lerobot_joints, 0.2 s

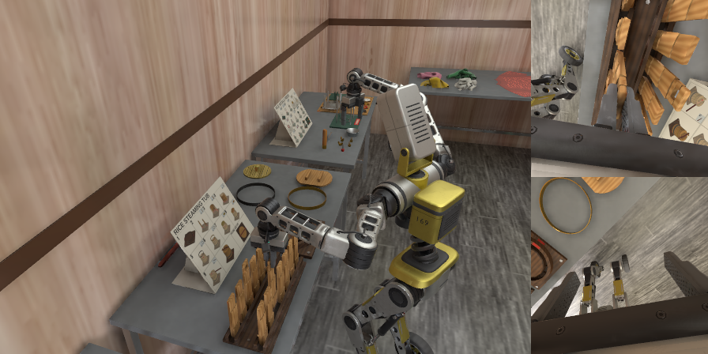R joints 135 23 -123 52 -51 106 -158, 515 -233 402, 0 0 -100, 0 -100 0, 110. L joints 72 124 -62 103 -77 99 -77, 172 581 229, 0 0 -100, 86 50 0, 8. Torso joints 388. Base. Camera -597 1200 1117, 68 -54 -50, -64 -77 -4
{"right_j1.pos": 134.7, "right_j2.pos": 22.8, "right_j3.pos": -123.2, "right_j4.pos": 51.9, "right_j5.pos": -50.7, "right_j6.pos": 105.9, "right_j7.pos": -157.6, "right_grip.pos": 100, "left_j1.pos": 71.7, "left_j2.pos": 124.1, "left_j3.pos": -62.5, "left_j4.pos": 103.5, "left_j5.pos": -77.3, "left_j6.pos": 99.4, "left_j7.pos": -77.0, "left_grip.pos": 7, "t1.pos": 388.1, "forward.pos": 0.0, "left.pos": 0.0, "turn_left.pos": 0.0}

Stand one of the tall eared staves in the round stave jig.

{"right_j1.pos": 134.8, "right_j2.pos": 22.8, "right_j3.pos": -123.2, "right_j4.pos": 51.7, "right_j5.pos": -50.6, "right_j6.pos": 106.0, "right_j7.pos": -157.7, "right_grip.pos": 100, "left_j1.pos": 65.6, "left_j2.pos": 119.2, "left_j3.pos": -56.9, "left_j4.pos": 98.8, "left_j5.pos": -76.8, "left_j6.pos": 99.5, "left_j7.pos": -75.7, "left_grip.pos": 0, "t1.pos": 387.2, "forward.pos": 0.0, "left.pos": 0.0, "turn_left.pos": 0.0}
